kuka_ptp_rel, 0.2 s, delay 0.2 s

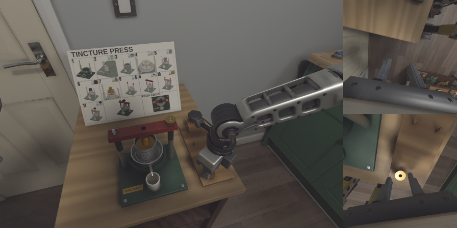R joints 95 51 -125 123 -105 63 46, 334 -204 853, 0 0 -100, 49 -87 0, 41. L joints 101 69 -95 120 -84 92 -40, 370 284 1017, 0 0 -100, -100 0 0, 44. Torso joints 439. Base. Camera 120 -21 1317, 71 -19 -68, -26 -97 0

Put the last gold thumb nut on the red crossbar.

R: PTP_REL {A1 -0.09, A2 0.00, A3 -0.07, A4 -0.16, A5 -0.07, A6 -0.14, A7 -0.11}
L: PTP_REL {A1 0.00, A2 -0.02, A3 -0.01, A4 0.03, A5 -0.02, A6 -0.01, A7 0.05}
